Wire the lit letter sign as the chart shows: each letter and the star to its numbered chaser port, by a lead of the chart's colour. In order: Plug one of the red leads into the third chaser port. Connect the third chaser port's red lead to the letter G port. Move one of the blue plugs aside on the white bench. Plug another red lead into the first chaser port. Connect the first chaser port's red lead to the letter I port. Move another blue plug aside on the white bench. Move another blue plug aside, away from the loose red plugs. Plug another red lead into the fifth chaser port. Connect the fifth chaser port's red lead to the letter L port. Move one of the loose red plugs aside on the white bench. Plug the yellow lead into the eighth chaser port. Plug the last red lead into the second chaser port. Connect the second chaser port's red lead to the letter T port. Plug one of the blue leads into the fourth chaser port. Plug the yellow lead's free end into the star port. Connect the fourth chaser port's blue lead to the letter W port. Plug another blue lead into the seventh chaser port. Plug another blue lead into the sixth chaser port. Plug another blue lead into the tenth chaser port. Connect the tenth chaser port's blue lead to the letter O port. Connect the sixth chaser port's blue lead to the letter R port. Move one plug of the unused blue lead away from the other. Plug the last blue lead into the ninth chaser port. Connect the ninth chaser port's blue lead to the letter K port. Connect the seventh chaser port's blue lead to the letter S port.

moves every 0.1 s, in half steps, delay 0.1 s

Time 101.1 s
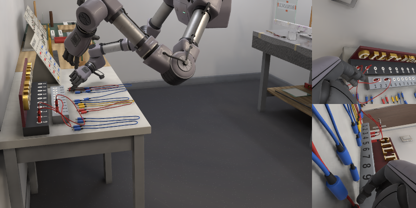C519 R386655752429568480503474403008t513531624i522564626m505543574r489540566l473538560e486588768 L435567591517546587583445513096t515512623i526395624m505394625r484394622l460398603e516578560

R501508497499500498500t504497501
Rt505496501
Rt506495501
Rt505499501i500497500
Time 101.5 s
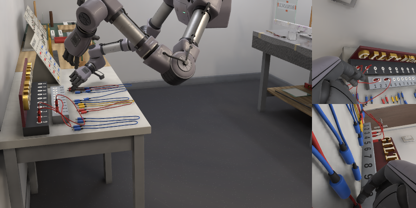C519 R386656752429568480504475403007t512532623i522564626m505543574r489540566l473538560e485588767 L435567591517546587583445513096t515512623i526395624m505394625r484394622l460398603e516578560

Rt503502501i499495500
Ri500495500
Rt503502501i500494500
Rt503504501i499494500
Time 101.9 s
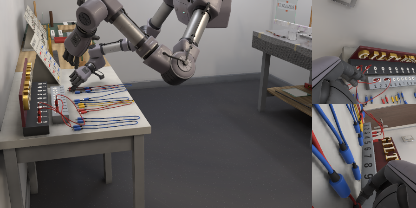C519 R386656752429568480503475403005t512533624i522561626m505543574r489540566l473538560e485588767 L435567591517546587583445513096t515512623i526395624m505394625r484394622l460398603e516578560

Ri499493499
Rt503506500i499492499
Rt503504499i499493498
Rt503509497i499489496m500500498r500500498l500500498
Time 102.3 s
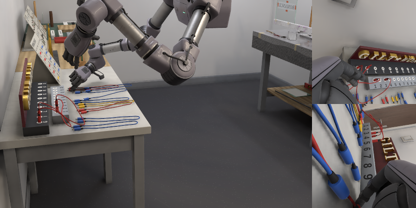C519 R386655751429568479504475403001t512535625i521558627m505543574r489540566l473538560e485588767 L435567591517546587583445513096t515512623i526395624m505394625r484394622l460398603e516578560

Rt504513495i499486493m500500497r500500497
R503506501i499486494m500500497r500500497l500500497
R503498501t503511496m500500497r500500497
R503488503m500500497r500500497l500500498
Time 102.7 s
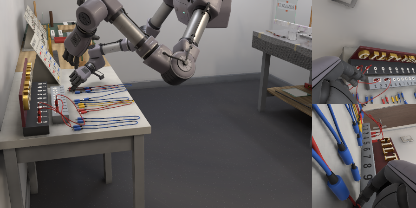C519 R386655751429568479504474403000t513536624i521557626m505543571r489540563l473538557e485588767 L435567591517546587583445513096t515512623i526395624m505394625r484394622l460398603e516578560

R501472502t503510497i499487495m500500497r500500497l500500498
R500466500t503507498i499492497m500500497r500501497l500500498
R501478497t503505499i500494498m500500497l500500498
Rm500501498r500501499l500501499
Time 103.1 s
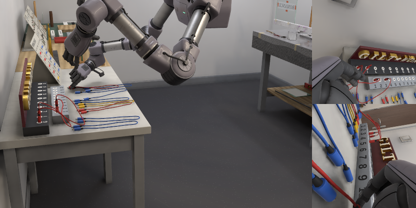C519 R386652751430568480503475403000t512536624i521556626m505544568r489540560l473538555e489589770 L435567591517546587583445513096t515512623i526395624m505394625r484394622l460398603e516578560

R500500500m500501500r500501500
Rt502507498m500500501l500501500
hold
hold
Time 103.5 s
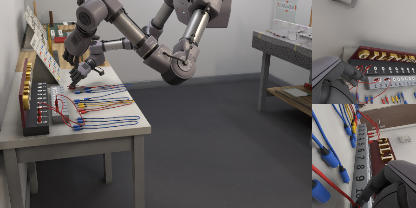C519 R387650751430568480503475403001t513534624i521556626m505544566r488542558l473539554e489589770 L435567591517546587583445513096t515512623i526395624m505394625r484394622l460398603e516578560

R507496491498502494500t501506498i500494498m500500501r500499501
R516490479494504489500t501505499l500500501
R527482464491506482500r500500502
R534478453489508476500m500500501r500500501
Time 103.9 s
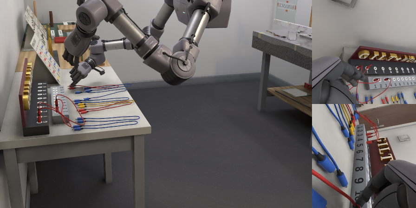C519 R388649749432570479501473404001t513535624i521556626m505544567r488541559l473539554e492590771 L435567591517546587583445513096t515512623i526395624m505394625r484394622l460398603e516578560

R538472441485510469500
R538468429482512462500
R531466422480514458500
R523466417481518454500t502507498
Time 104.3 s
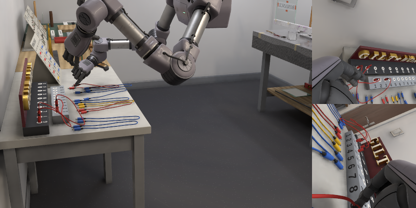C519 R395645740444580477490466407001t513534624i521556626m505544568r488541560l473539555e500593771 L435567591517546587583445513096t515512623i526395624m505394625r484394622l460398603e516578560

R514468416482518451500t501508498i499493498m500500499
R502468414482520451500t501507498i499494498
R489470417483520453500i500493498r500500499l500500499
R482472415484522451500t502505499i499495498
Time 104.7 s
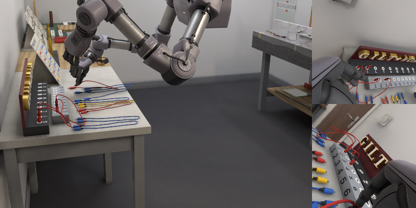C519 R400638720473591470463461415000t512535624i521556626m505544567r488541560l473539555e500598761 L435567591517546587583445513096t515512623i526395624m505394625r484394622l460398603e516578560

R473476420487524452500
R468476420488524451500m500500501r500500501l500500501
R462482426488526451500
R455484429490528450500
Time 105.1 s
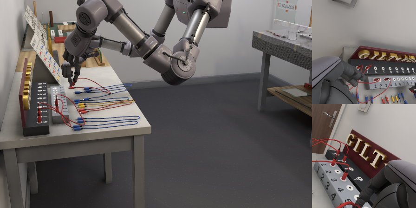C519 R396632703500593462438470427000t512535624i521556626m505544567r488541559l473539554e490600744 L435567591517546587583445513096t515512623i526395624m505394625r484394622l460398603e516578560

R447492443491528452500t502507498i499494498
R443500455493530451500i499493498m500500499r500500499l500500499
R448514470496530455500t502508498i499492498
R461526480498528460500t503508498m500500498r500501498l500500498
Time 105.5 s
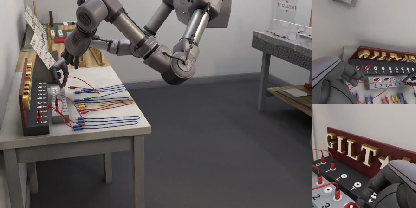C519 R387631690524585453417493444000t512535624i521557626m505544568r488541560l473539555e475592730 L435567591517546587583445513096t515512623i526395624m505394625r484394622l460398603e516578560

R477534489498526467500m500500498
R485534495498524471500i499492497l500501499
R493532498501520478500r500500499
R496528500500516483500
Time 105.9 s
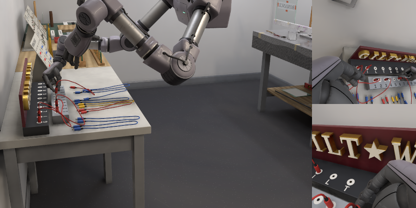C519 R381636686536576445409515460000t512535624i521556626m505544565r488542558l473539553e465584725 L435567591517546587583445513096t515512623i526395624m505394625r484394622l460398603e516578560

R498518501500510489500t503507498i500493497m500501499
Rt503505499i500495498m500501500
Rm500500501r500500502l500499501
Rt502505499m500499502
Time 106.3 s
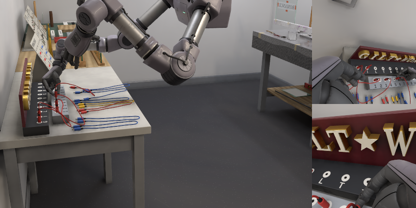C519 R381640686538572443408523467000t512535624i521556626m505545565r488542557l472540552e463582724 L435567591517546587583445513096t515512623i526395624m505394625r484394622l460398603e516578560

Rm500499502r500499502l500499502
hold
R499502498504500499500t502508498i500493498
R499506498507502495500i500492497m500500499r500500499l500501499
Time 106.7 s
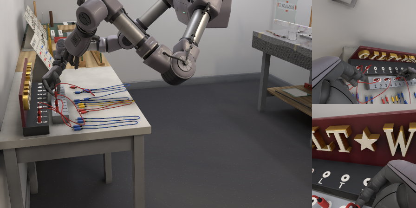C519 R381640686538573443408523467000t512535624i521557626m505544567r488541560l473539554e464583724 L435567591517546587583445513096t515512623i526395624m505394625r484394622l460398603e516578560

R499508496507502495500r500501498
R499510498m500501498l500501498
R500508500
R500508500
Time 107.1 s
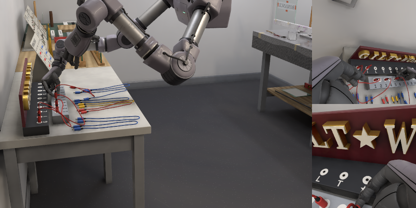C519 R380642686539574445408526469000t512535624i521556626m505544566r488542558l472540553e462581722 L435567591517546587583445513096t515512623i526395624m505394625r484394622l460398603e516578560

R500508500
R502508499
R504510500
R504512500t502510497i499491497m500500499r500500499l500500499
